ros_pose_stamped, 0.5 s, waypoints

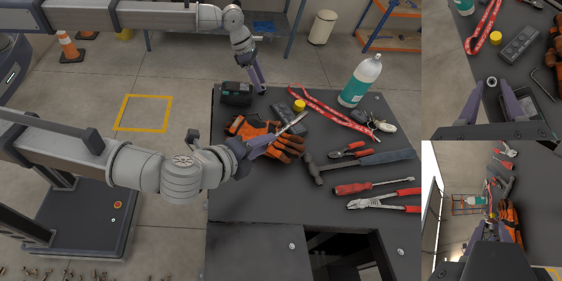R 902 -173 150, 70 60 -38, -32 -21 -92, 30. L 942 167 39, 50 -16 -85, -31 -95 0, 38. Camera 780 -483 571, 0 60 -80, 100 4 3
right_pose: {position: {x: 0.9025, y: -0.1727, z: 0.1499}, orientation: {x: -0.748, y: 0.364, z: -0.218, w: 0.510}}
right_gripper: {position: 0.0299}
left_pose: {position: {x: 0.9419, y: 0.1675, z: 0.0389}, orientation: {x: 0.950, y: -0.151, z: 0.270, w: 0.042}}
left_gripper: {position: 0.0385}

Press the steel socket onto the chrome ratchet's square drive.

right_pose: {position: {x: 0.9023, y: -0.1728, z: 0.1518}, orientation: {x: -0.746, y: 0.364, z: -0.219, w: 0.513}}
right_gripper: {position: 0.0202}
left_pose: {position: {x: 0.9442, y: 0.1666, z: 0.0198}, orientation: {x: 0.971, y: -0.154, z: 0.180, w: 0.027}}
